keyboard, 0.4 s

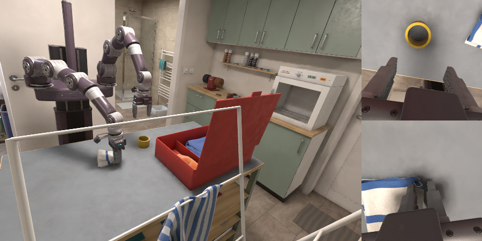R -254 599 814, 9 100 -4, 62 -9 -78, 20. L -178 416 1022, -1 100 0, -78 -1 -62, 80. Base. Camera 1462, 5 38 92, 99 -13 0

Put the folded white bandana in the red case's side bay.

R> d8 r2 s11 k2 l2 z3
